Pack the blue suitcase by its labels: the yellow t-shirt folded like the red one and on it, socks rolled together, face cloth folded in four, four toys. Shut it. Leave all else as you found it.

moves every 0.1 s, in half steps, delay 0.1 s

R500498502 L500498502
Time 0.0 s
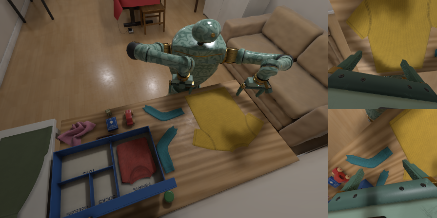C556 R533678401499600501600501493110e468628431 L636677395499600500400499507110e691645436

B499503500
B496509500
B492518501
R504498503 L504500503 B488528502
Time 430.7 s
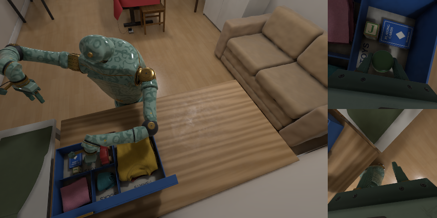C556 R330677381497599490404500527054e292644443 L401723310461591488470500596054e489684342

L500506500
hold
L500500502
hold
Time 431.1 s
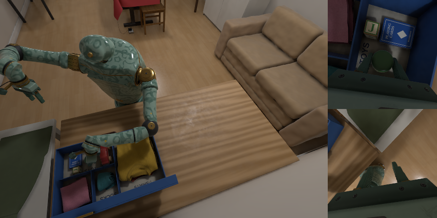C556 R330677381497599490404500527054e292644443 L401724310461591488470500595054e489684343

hold
L502500502500500500510
L502500502500500500509
hold
hold
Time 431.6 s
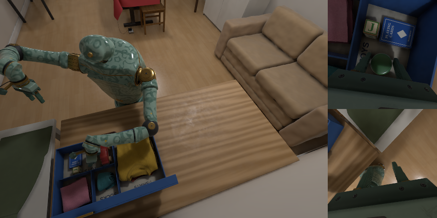C556 R330677381497599490404500527054e292644443 L401724310461591487470500595063e489685343

L500498500500500500506
hold
hold
hold
L500482502
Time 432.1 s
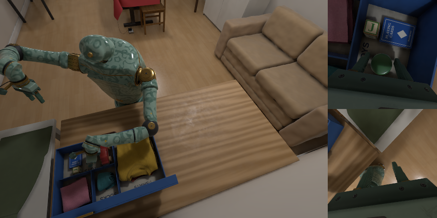C556 R330677381497599490404500527054e292644443 L401724310461591488470500595069e489685343

L502466502
L502448500
L504438501
L506432501500502498500
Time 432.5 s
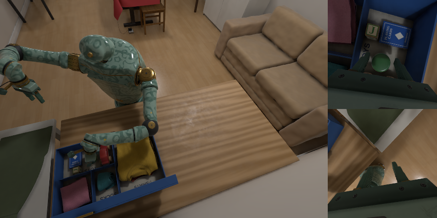C556 R330677381497599490404500527054e292644443 L401718310461591488470500595069e489681342

L508430501498504498500
L508430501494506497500
L512432500492506497500
L516434499492506497500
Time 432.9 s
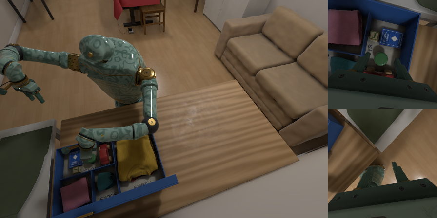C556 R330677381497599490404500527054e292644443 L402706310462591487472502596069e489672341

L520434500492506497500
L522434500492508497500
L523436498492508497500
L519450497
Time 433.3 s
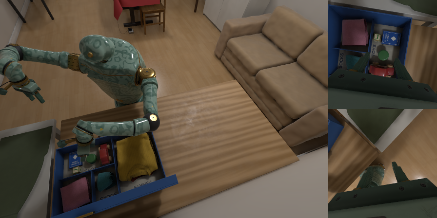C556 R330677381497599490404500527054e292644443 L406690310463592483478509597069e491664341

L514466499496502499500
L508484499498502500500
L504494501
hold
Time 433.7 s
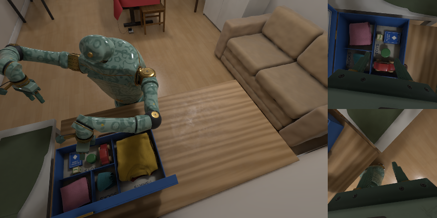C556 R330677381497599490404500527054e292644443 L410682310464591482480512597069e493659341

hold
L507488497495504495500
L515476495488508490500
L522464492480512486500
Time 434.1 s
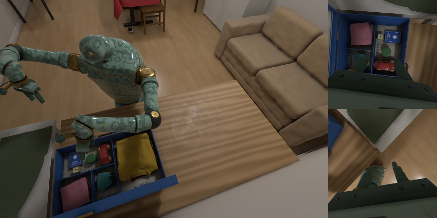C556 R330677381497599490404500527054e292644443 L411681309465592480483514597069e493659341

L529458487477516482500
L529454485475518479500
L529456485475516479503
L527456485475516481500
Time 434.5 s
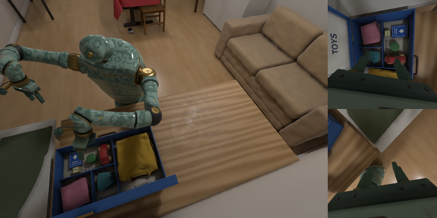C556 R330677381497599490404500527054e292644443 L416672306475591468497532595069e493652342

L528456483477516482500
L528456483477518480500
L528456483475518479500
L526458480473516481500
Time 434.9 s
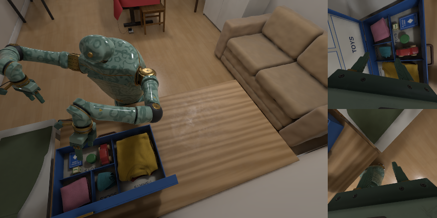C556 R330677381497599490404500527054e292644443 L422663303483588456515547587072e494647344

L524460480475516481500
L522460480475516479500
L522458480475518479500
L520458479475518479500
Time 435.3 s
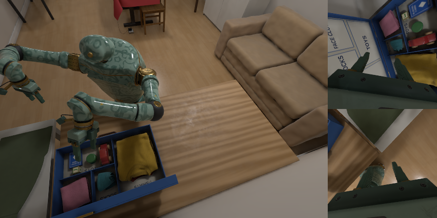C556 R330677381497599490404500527054e292644443 L427656299489582443530557576072e495645345

L520460477478514478500
L518462477482512474500
L516462477487510469500
L516462477488508467500e475486502
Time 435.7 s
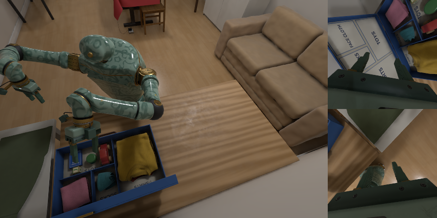C556 R330677381497599490404500527054e292644443 L431647293496573432551560561072e495643345

L519462475488508467500e478494500
L519464475488508467500e482496501
L519462475487508469503e482494501
L517462475488508467500e482496501
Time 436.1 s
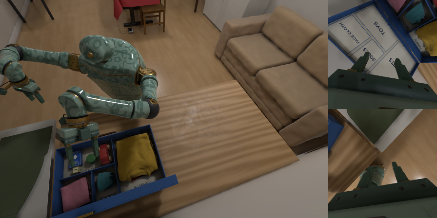C556 R330677381497599490404500527054e292644443 L435639288509567426568550553072e490641345

L517464473488510467500e487494502
L517464473486510467500e490500500
L519462473485508469500
L517466473488508467500
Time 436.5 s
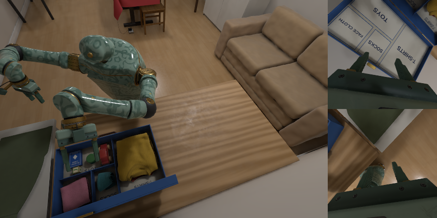C556 R330677381497599490404500527054e292644443 L438632282517558420580538545075e487640345

L514468470488508467500
L514466470486510467500
L516466470486510467500
L516466468488508467500
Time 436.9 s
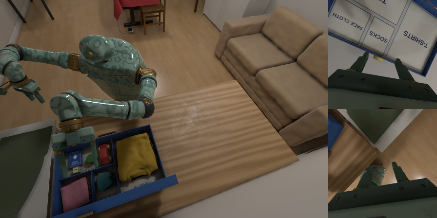C556 R330677381497599490404500527054e292644443 L442625275525544414591519536075e485640345

L512468468487508469500
L508474477490508476500
L507482485493506482500
L503490492496502491500
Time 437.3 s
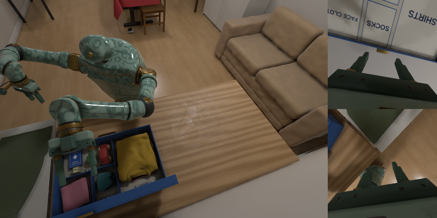C556 R330677381497599490404500527054e292644443 L444619269528533410595502530075e485639346

hold
hold
hold
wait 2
L506502491
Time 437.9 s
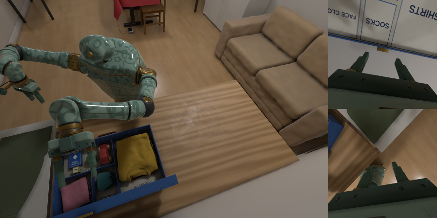C556 R330677381497599490404500527054e292644443 L445618268529531409595500530075e485638346

L510504477500500500497
L513506462
L514506454502502502497
L517506452
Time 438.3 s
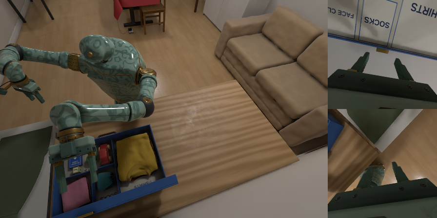C556 R330677381497599490404500527054e292644443 L446619264529531409595500530072e484639346

L517506452
L511506461
L509504475500500500500
L504500489
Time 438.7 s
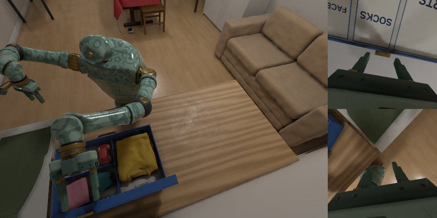C556 R330677381497599490404500527054e292644443 L450621254528532410596500530069e481639346

hold
hold
hold
L502498500500500500497
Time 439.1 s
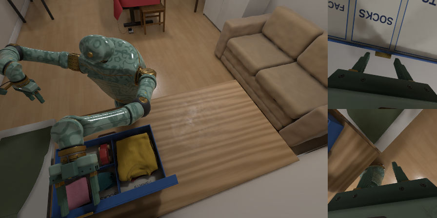C556 R330677381497599490404500527054e292644443 L450621252528532410596500530069e480639346

L502500498
L503500496
L503502492
L504502491
